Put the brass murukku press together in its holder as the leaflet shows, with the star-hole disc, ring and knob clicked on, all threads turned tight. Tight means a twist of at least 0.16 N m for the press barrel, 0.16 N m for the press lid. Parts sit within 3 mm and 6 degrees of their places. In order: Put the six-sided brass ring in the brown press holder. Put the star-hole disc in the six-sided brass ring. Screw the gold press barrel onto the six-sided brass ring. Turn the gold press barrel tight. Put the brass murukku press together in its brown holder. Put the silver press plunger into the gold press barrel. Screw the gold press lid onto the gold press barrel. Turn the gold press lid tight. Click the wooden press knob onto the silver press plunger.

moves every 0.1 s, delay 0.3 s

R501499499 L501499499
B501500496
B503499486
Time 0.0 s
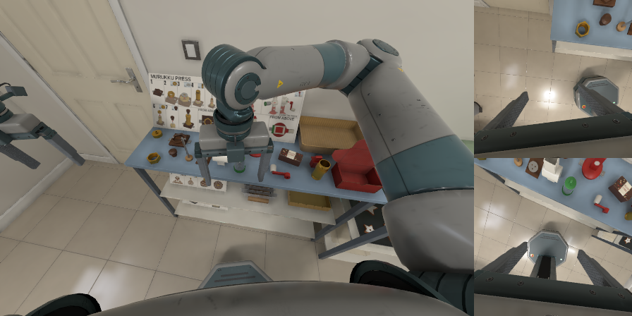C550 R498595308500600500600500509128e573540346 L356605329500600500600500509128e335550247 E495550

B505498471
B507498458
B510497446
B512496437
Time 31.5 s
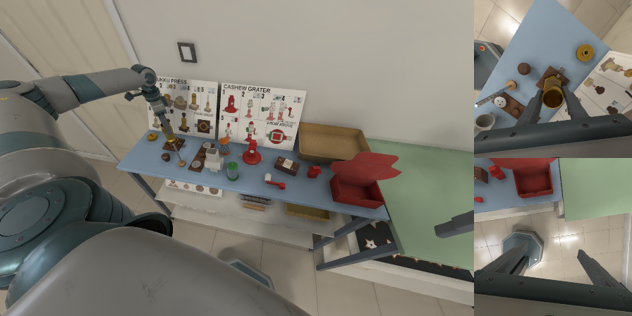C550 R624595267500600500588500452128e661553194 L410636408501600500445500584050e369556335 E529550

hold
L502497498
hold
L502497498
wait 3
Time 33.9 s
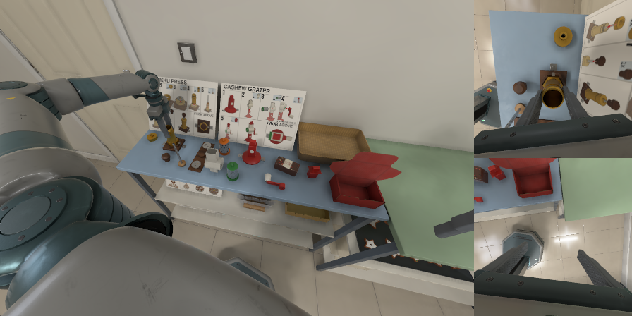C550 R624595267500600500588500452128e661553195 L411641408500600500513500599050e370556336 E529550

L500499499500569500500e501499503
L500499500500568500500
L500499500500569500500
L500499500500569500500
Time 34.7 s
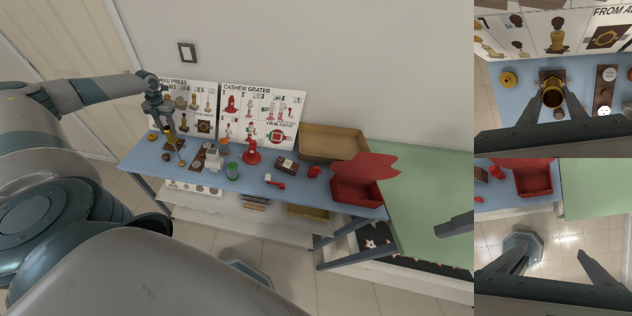C550 R624595267500600500588500452128e661553195 L411641408500600500597500476050e370556336 E529550

L501499500500568500500
L501499500500568500500
L502499500500569499500e501499502
L502499499500569499500
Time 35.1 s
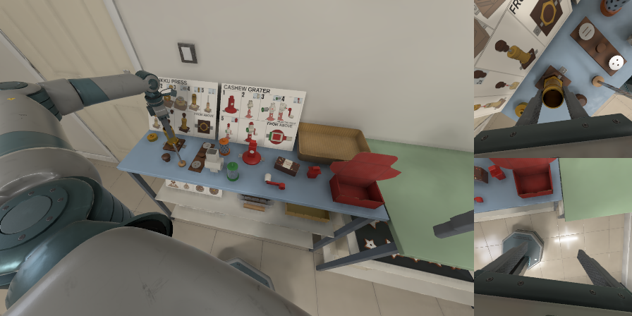C550 R624596267500600500588500452128e661553195 L411642408500600500547500412050e370557336 E529550

L502499499500569499500
L502499499501569500500
L502499499501569500500
L502499499500569500500e501498502
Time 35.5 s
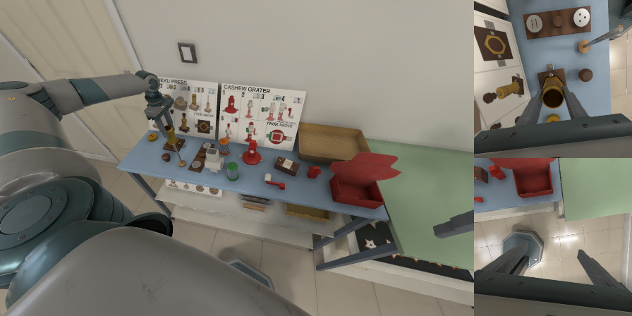C550 R624595267500600500588500452128e661553195 L411642409500600500466500406050e370557336 E529550

L501499499500569499500
L501499499500569500500
L501499499500568500500
L501498499500552500500
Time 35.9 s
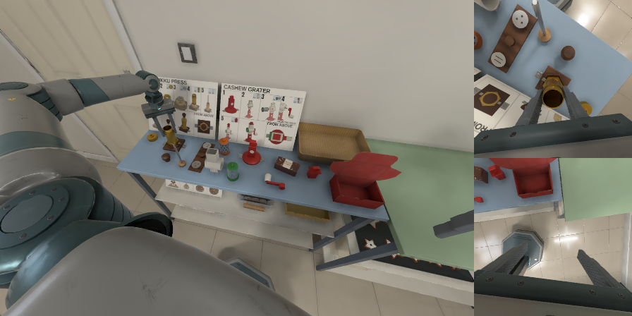C550 R624595267500600500588500452128e661553195 L411642409500600500407500463050e370557336 E529550

L501498499500529500500
hold
hold
hold
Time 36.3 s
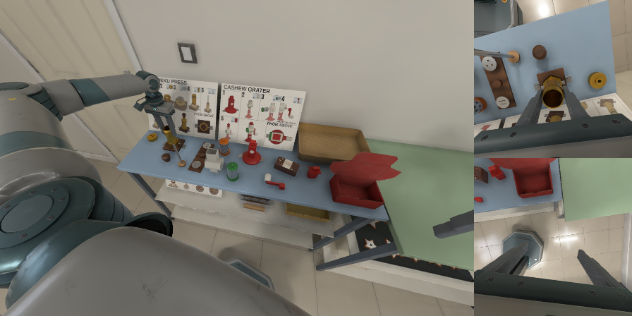C550 R624596267500600500588500452128e661553194 L411642409500600500406500535050e370557336 E529550

L501499499500500500510
L501499499500500500506
hold
hold
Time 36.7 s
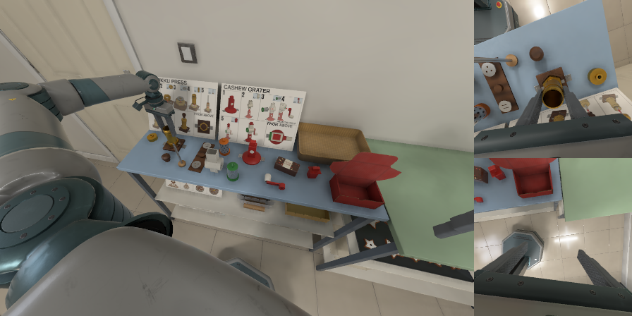C550 R624596267500600500588500452128e661553194 L411642409500600500408500539052e370557336 E529550

L499499498500499500500
L499499498500483500500
L500499498500460500500
L500499499500442500500
L500499499500433500500
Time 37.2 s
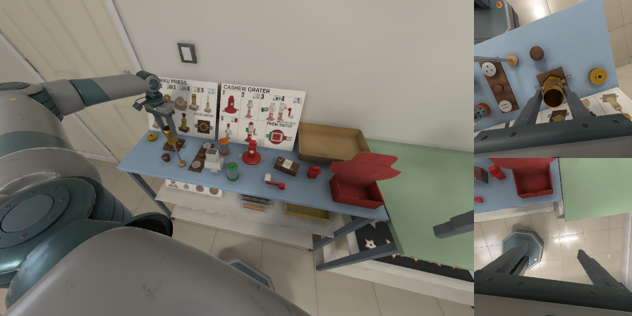C550 R624596267500600500588500452128e661553194 L411642409500600500408500539056e370557336 E529550

L500499499500431500500
L500498499500431500500
L500498499500431500500
L500498499500431500500
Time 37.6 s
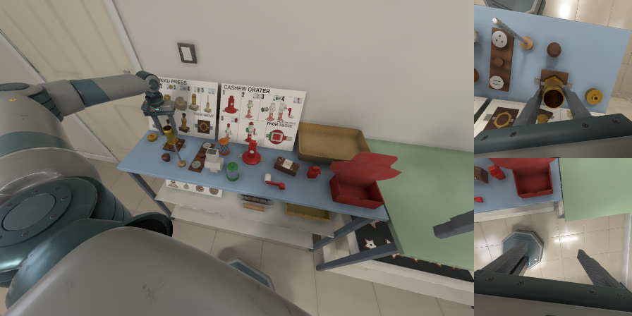C550 R624596267500600500588500452128e661553194 L411642408500600500402500481056e370557336 E529550

L500499499500431501500
L500499499500431501500
L501499499500431501500
L500499499500431500500
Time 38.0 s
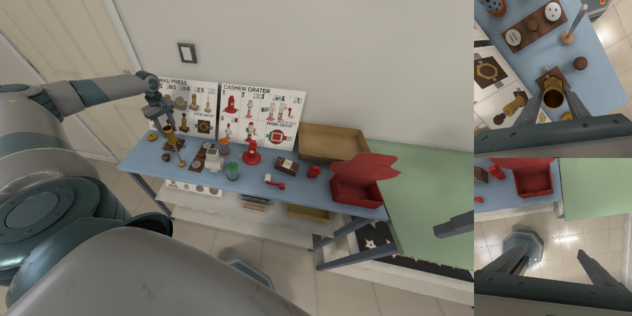C550 R624596267500600500588500452128e661553194 L411642408501600500449500414056e370558336 E529550

L500499498500431500500
L500498499500431500500
L500498499500431500500
L500499499500431500500
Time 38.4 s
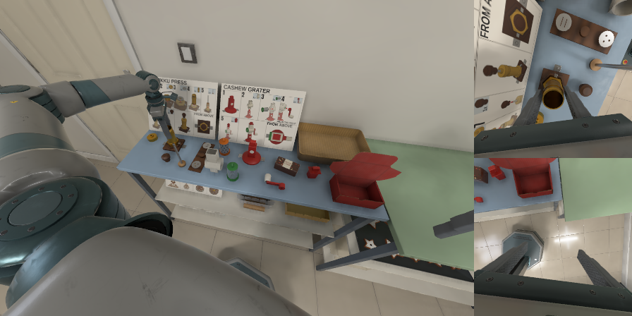C550 R624596267500600500588500452128e661553194 L411642408500600500531500405056e370559336 E529550

L500499499500431500500
L500499499500431500500
L500499499500431500500
L500498499500431500500
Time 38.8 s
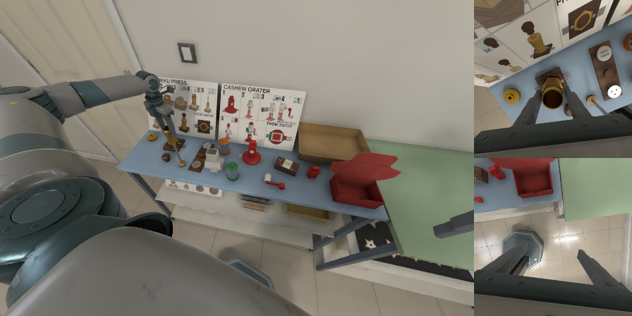C550 R624596267500600500588500452128e661553194 L411642409500600500592500460056e370559336 E529550

L500498498500431500500
L500498498500430500500
L500499499500430500500
L500499499500431500500
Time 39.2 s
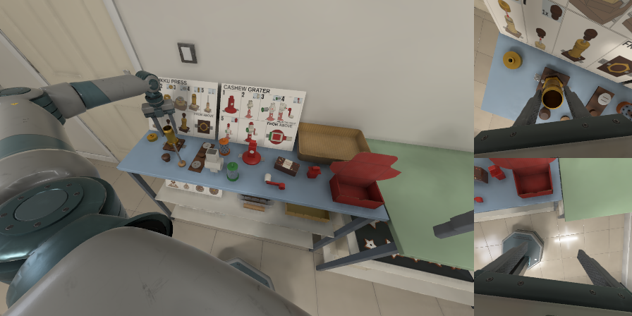C550 R624596267500600500588500452128e661553194 L411642409500600500591500542056e370560335 E529550

L501499499500431500500e501493503
L500499499500431500500
L500498499501430500500
L500498499500441500497
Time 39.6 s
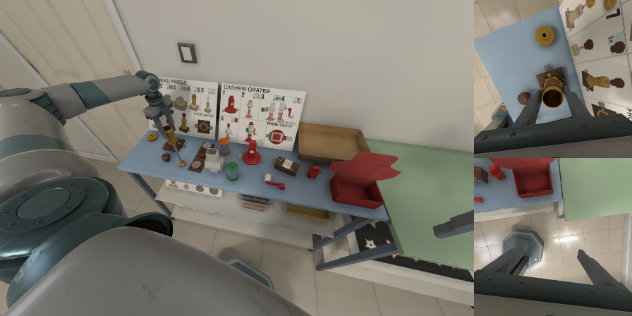C550 R624596267500600500588500452128e661553194 L411642408500600500528500596056e370560335 E529550

L500499499500464500500
L500499499500485500497
L500499499
L500499498500499500497
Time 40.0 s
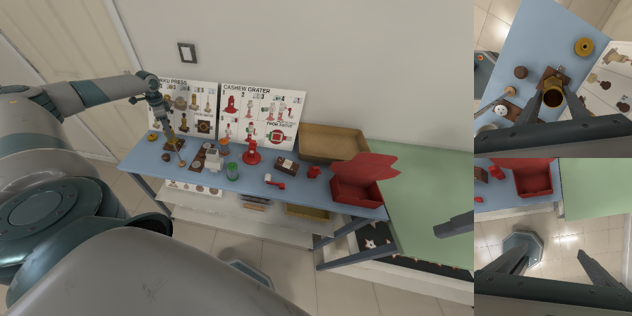C550 R624596267500600500588500452128e661553194 L411642408500600500449500586053e370559336 E529550

L500499498500500500500
L500499498500511500500
L500499498500533500496
L500499498500554500508
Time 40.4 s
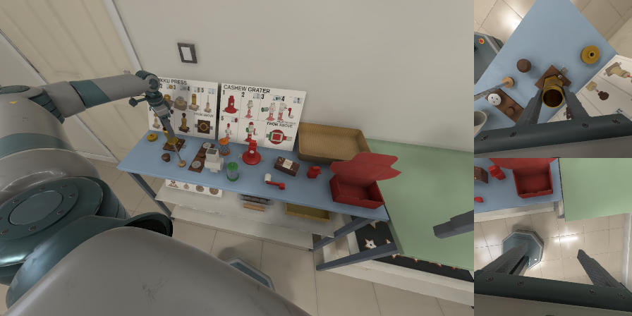C550 R624596267500600500588500452128e661553194 L411642409500600500438500578051e370559336 E529550

L500499499500565500500
L500499499500568500500
L500499499500569500500
L500499499500569500500
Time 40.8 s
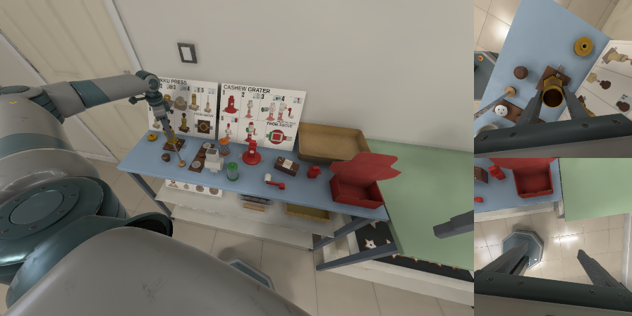C550 R624596267500600500588500452128e661553194 L411642408500600500466500594051e370559335 E529550

L500499499500569500500
L500499500500569500500e501493503
L500499500500569500500
L500499500500569500500
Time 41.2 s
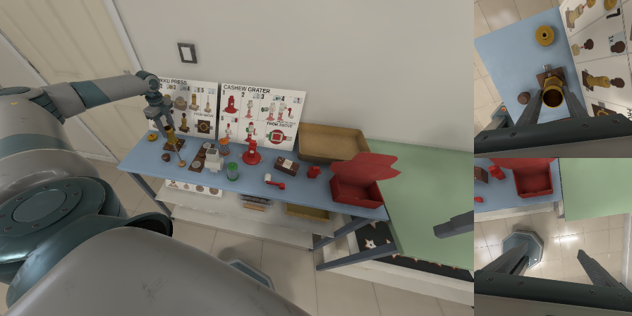C550 R624596267500600500588500452128e661553195 L411642408500600500547500588051e370560336 E529550

L500499500501569500500
L501499500501569500500
L501499500501569500500
L501499500500570500500
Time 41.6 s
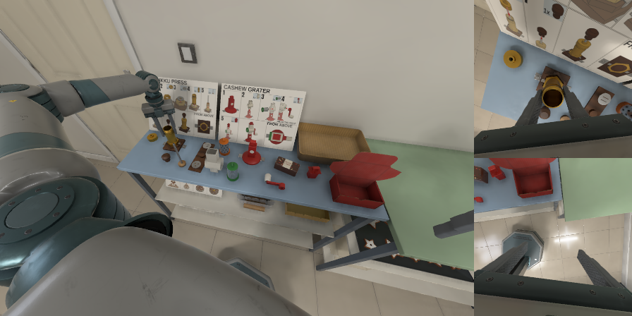C550 R624596267500600500588500452128e661553195 L411642408500600500597500523051e370558336 E529550

L501499500500570500500
L502499500500569500500
L502499500500569499500
L502499500500569499500
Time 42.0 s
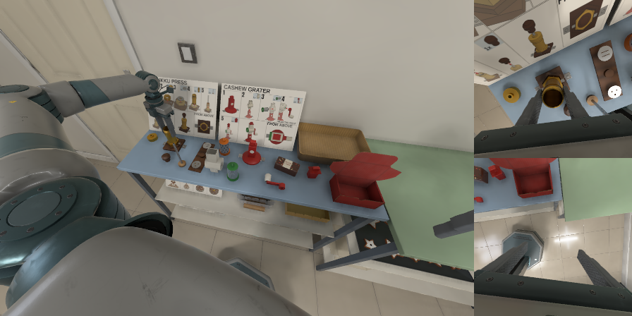C550 R624596267500600500588500452128e661553195 L411642408500600500582500443051e370558336 E529550

L502499499500569499500
L502499499501569499500
L502499499500569499500
L502499499500570500500
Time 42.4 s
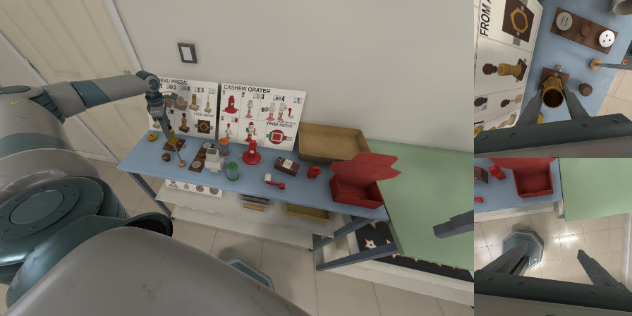C550 R624596267500600500588500452128e661553195 L411642408500600500511500401051e370559336 E529550

L501499499500570500500
L501499499500570500500
L501499499500569500500
L501498499500569500500
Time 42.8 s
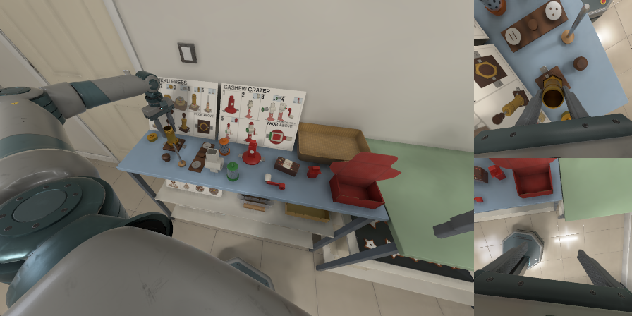C550 R624596267500600500588500452128e661553195 L411642408500600500433500426051e370560336 E529550

L501498499500564500500e501493503
L501498499500543500500
L501498499500521500500
Le502491502
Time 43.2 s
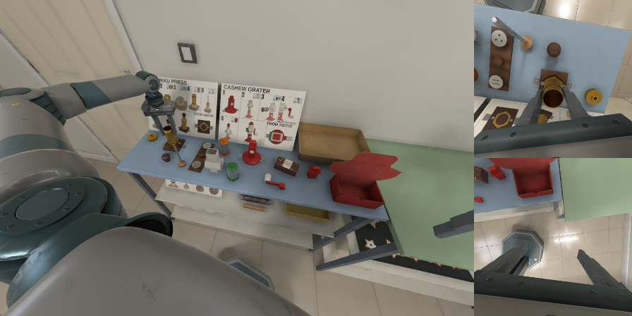C550 R624596267500600500588500452128e661553195 L411642408500600500400500501051e370560335 E529550

hold
Le501494503
hold
hold
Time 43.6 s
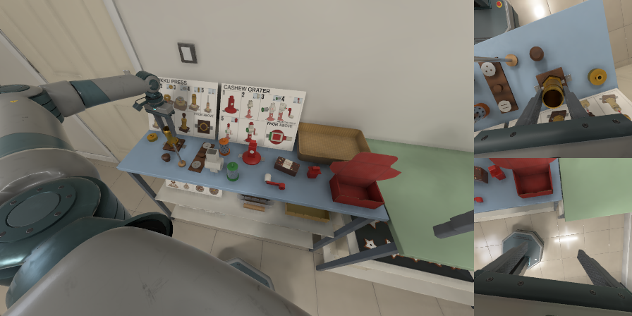C550 R624596267500600500588500452128e661553194 L411642408500600500408500539051e370558336 E529550

hold
hold
L501498499500500499510
L501498499500500500505
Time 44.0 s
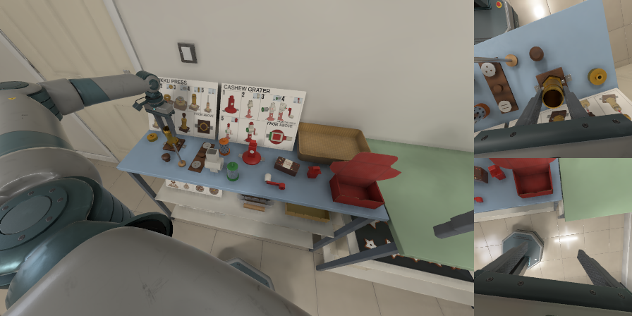C550 R624595267500600500588500452128e661553194 L411642408500600500408500539051e370557336 E529550

L500499498500500500500
hold
L499499498500494500500
L500499499500474500500
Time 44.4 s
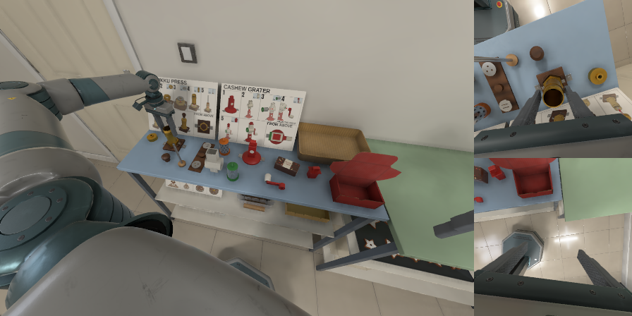C550 R624595267500600500588500452128e661553194 L411642409500600500408500539056e370556336 E529550

L500499499500452500500
L500499499500437500500
L500498499500432500500
L500499499500431500500
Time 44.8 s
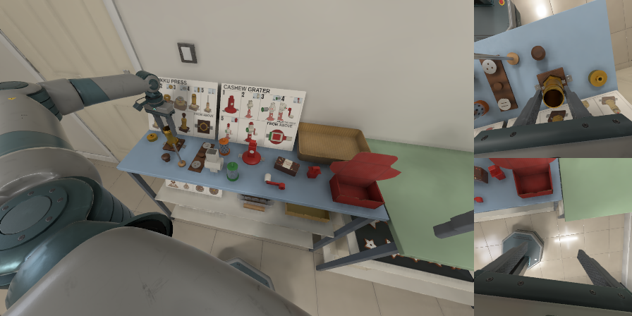C550 R624595267500600500588500452128e661553195 L411642408500600500405500530056e370557336 E529550

Re499500501 L500499499500431500500e501497502
L500499499500431500500
L500498499500431500500
L500499499500431500500
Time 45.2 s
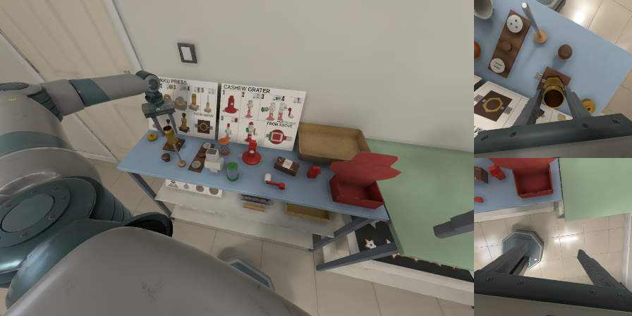C550 R624596267500600500588500452128e661553194 L411642408500600500412500453056e370557336 E529550

L500499499500431501500
L500499499500431501500
L500499499500431500500e501499503
L500498499500431500500
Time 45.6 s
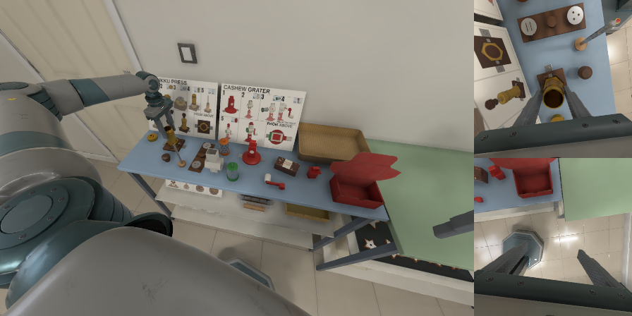C550 R624596267500600500588500452128e661553194 L411642408501600500477500403056e370557336 E529550

L500498499500431500500
L500498498500431500500
L500499498500431500500
L500499499500431500500e501498502
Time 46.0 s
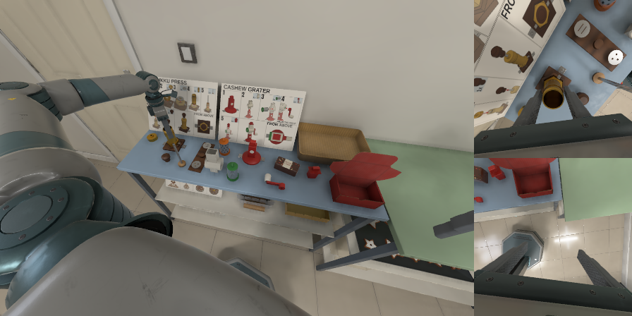C550 R624596267500600500588500452128e661553194 L411642409500600500557500418056e370557336 E529550

L500499499500431500500
L500499499500431500500
L500499499500431500500
L500499499500431500500
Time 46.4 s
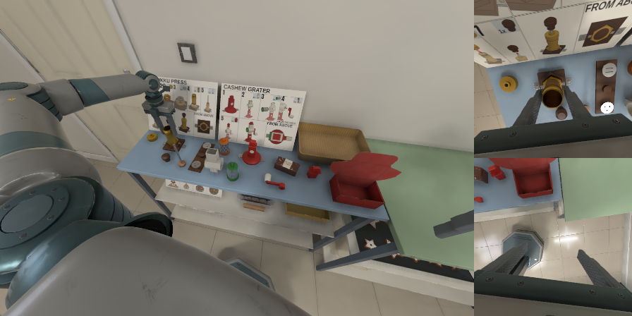C550 R624595267500600500588500452128e661553195 L411642408500600500599500489056e370557336 E529550

L500498499500431500500
L500499498500431500500e500498502
L500499499501431500500
L501498499501431500500
